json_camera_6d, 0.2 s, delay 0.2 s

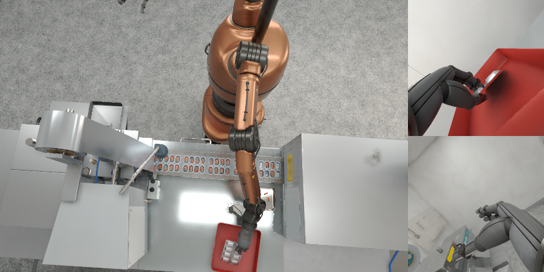R -259 -468 950, -52 83 -21, -85 -51 11, 81, tips 13 -10 103, 18 89 104, 3 90 105, -11 90 102. L 148 476 1147, -12 68 73, 20 -70 68, 6, tips 12 -31 104, 20 -49 105, 6 -49 105, -9 -34 53. Camera 1275, 2 -26 -97
{"right": {"position": [-0.259, -0.468, 0.950], "rotation": [0.011, -0.236, -0.972, -0.853, -0.509, 0.114], "gripper": 0.081, "thumb": [0.013, -0.010, 0.103], "index": [0.018, 0.089, 0.104], "middle": [0.003, 0.090, 0.105], "ring": [-0.011, 0.090, 0.102]}, "left": {"position": [0.148, 0.476, 1.147], "rotation": [-0.973, -0.228, 0.046, 0.197, -0.702, 0.685], "gripper": 0.006, "thumb": [0.012, -0.031, 0.104], "index": [0.020, -0.049, 0.105], "middle": [0.006, -0.049, 0.105], "ring": [-0.009, -0.034, 0.053]}}

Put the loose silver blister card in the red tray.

{"right": {"position": [-0.259, -0.468, 0.949], "rotation": [0.011, -0.236, -0.972, -0.853, -0.509, 0.114], "gripper": 0.081, "thumb": [0.013, -0.010, 0.103], "index": [0.018, 0.089, 0.104], "middle": [0.003, 0.090, 0.105], "ring": [-0.011, 0.090, 0.102]}, "left": {"position": [0.148, 0.473, 1.166], "rotation": [-0.972, -0.231, 0.040, 0.210, -0.781, 0.588], "gripper": 0.007, "thumb": [0.013, -0.030, 0.103], "index": [0.020, -0.049, 0.104], "middle": [0.006, -0.051, 0.104], "ring": [-0.009, -0.035, 0.047]}}
